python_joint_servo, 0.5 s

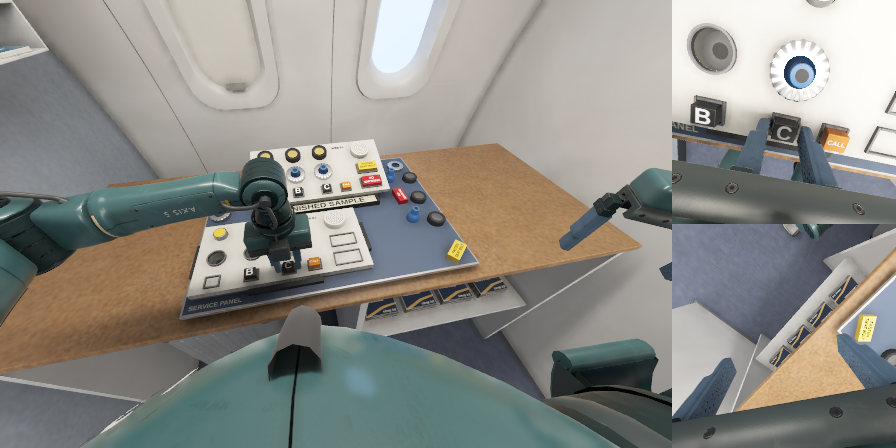R joints 100 108 -77 129 -78 109 -125, 243 -440 202, 1 0 -100, 54 84 0, 110. L joints 78 28 -85 112 -101 93 88, 380 58 64, 1 0 -100, 7 -100 0, 32. Torso joints 362. Base. Head -7 47. Camera 108 -10 469, 68 -9 -73, -13 -99 0
right.servo_j([1.747, 1.887, -1.350, 2.252, -1.368, 1.896, -2.180])
right.gripper.move(0.110)
left.servo_j([1.357, 0.481, -1.485, 1.960, -1.756, 1.625, 1.539])
left.gripper.move(0.032)
torso.move(0.362)
base.move(0.000, 0.000, 0.000)
head.move(-0.127, 0.821)

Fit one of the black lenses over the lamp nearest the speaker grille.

right.servo_j([1.747, 1.888, -1.349, 2.253, -1.368, 1.897, -2.178])
left.servo_j([1.408, 0.591, -1.418, 2.071, -1.665, 1.685, 1.588])
left.gripper.move(0.060)
